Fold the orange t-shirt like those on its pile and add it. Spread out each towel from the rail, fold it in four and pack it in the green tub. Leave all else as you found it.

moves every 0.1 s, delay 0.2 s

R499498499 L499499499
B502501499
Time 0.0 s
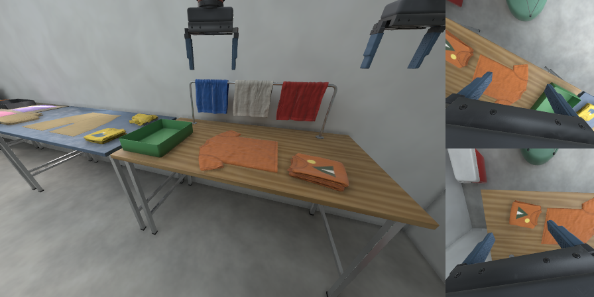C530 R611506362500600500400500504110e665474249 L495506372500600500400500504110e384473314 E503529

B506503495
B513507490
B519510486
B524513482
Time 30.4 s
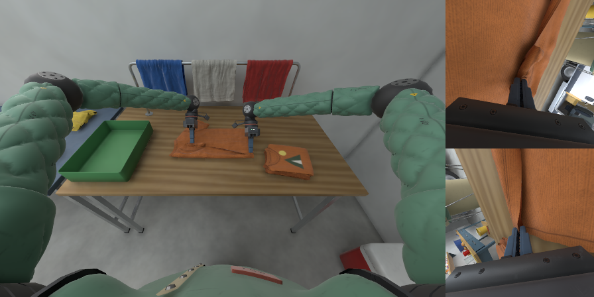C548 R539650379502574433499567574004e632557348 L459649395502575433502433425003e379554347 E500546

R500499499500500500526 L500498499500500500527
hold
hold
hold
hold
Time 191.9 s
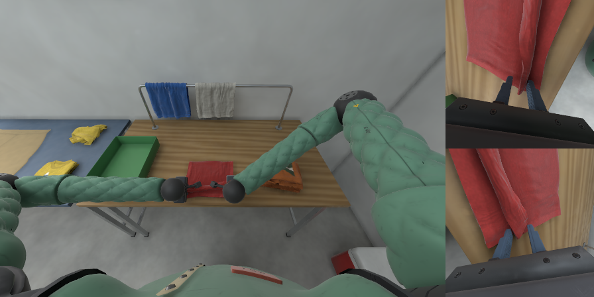C548 R513680349498581558498442581033e613570357 L456680341499588547502547412030e336604294 E500546

hold
R501499496 L500498497
R501499491e496501501 L500498493
R501498486 L501498488
R501497483 L501498485
R500498482 L501498485
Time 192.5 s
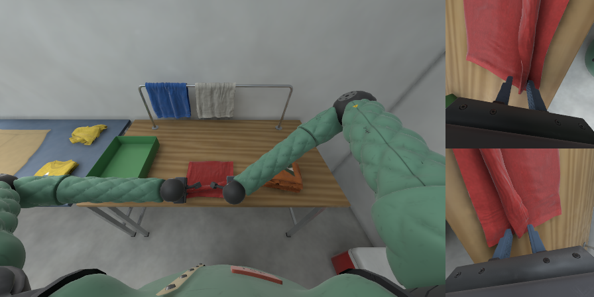C548 R513680348498581558498442581033e612570357 L456680341499588547502547412030e336604293 E500546

R500497483 L501497487
R501497486 L501496490
R501497489e497500501 L501496493
R501494491497499500500 L501494495498501501500
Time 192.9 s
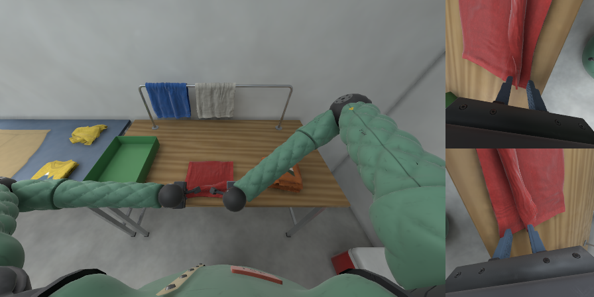C548 R513679340498581558498442581033e611573358 L456680335499588547502547412030e335605291 E500546

R501490493492497498500 L501491498493504502500
R502485495487495497500 L502485501490506502500
R503480496485494497500 L503480502489506502500e501480516
R503478497485493497500 L504478502488507503500
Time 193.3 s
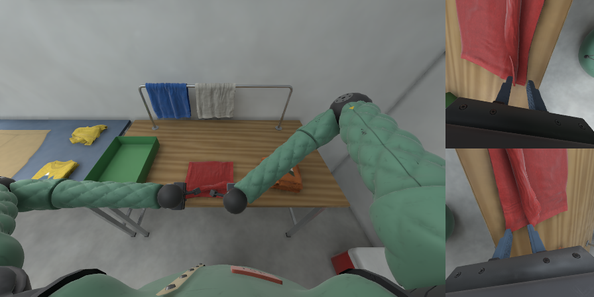C548 R514678337498584554495446584033e611570358 L456678333499590543499543410030e335604292 E500546

R503480498486492497500 L505479502489508503500
R503484498488490497500e517482493 L505482504491510502500e503492509
R504488499491487497500e519492491 L506485508493513502500e505486514
R505490499493485498500e514486493 L509487511494515502500
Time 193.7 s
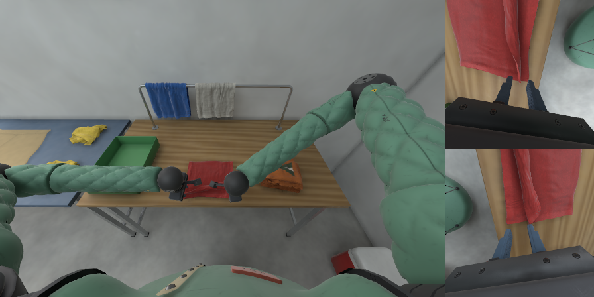C548 R514669335498594534484466593033e616555357 L457669334500596527488527404030e336596298 E500546

R505491500495484498500e505477497 L511487515496516502500
R505492500495484497500e506482497 L512489518496516502500
R505492500494484497500e514496493 L514488521496516502500
R506493501494484498500e515498492 L516489522495516502500
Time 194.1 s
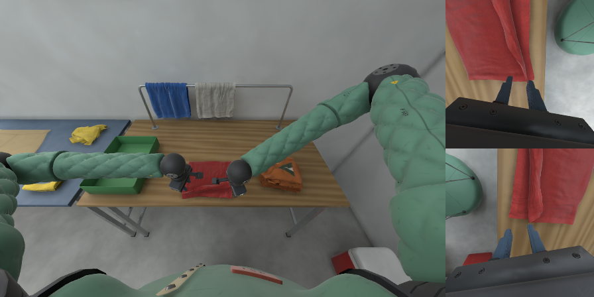C548 R516665335496597523463477590033e622548354 L460664339502598518467517407030e338590305 E500546

R507493501494484498500e507489495 L518490524495516502500
R506493500495484497500e505491497 L519490525496516502500
R505495500495485497500e508502496 L518492524496515502500
R504496500494485498500e507503496 L519493524496516502500
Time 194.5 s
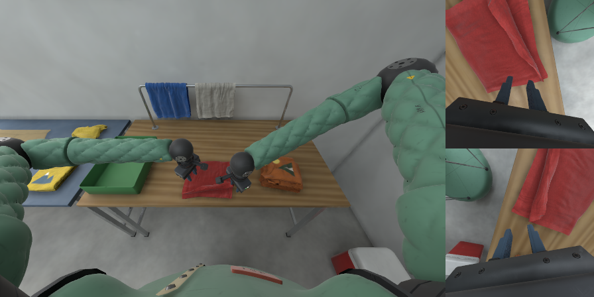C548 R518662336496599513441487579033e627544351 L466659349502599510444510417030e344586315 E500546

R503497501494484498500e501496499 L520494524496516502500
R502497500495483498500 L521496522496516502500
R501498500497483498500 L521497521497516502500
R501499500498484498500 L522499519499517501500
